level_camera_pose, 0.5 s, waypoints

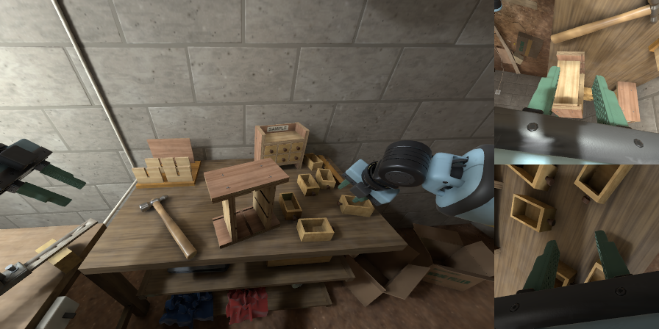R 320 363 375, 5 86 51, 62 37 -69, 44. L -394 259 268, 58 80 14, -14 -8 99, 40. Base. Head -4 35. Camera 1330, 0 57 82, 100 0 0
R580591344505586551562537431044 L401565317558580514486492599040 B500500500 E500500

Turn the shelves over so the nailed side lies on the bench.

R569596345504573568583535457044 L399556310566572521471499596040 E501500
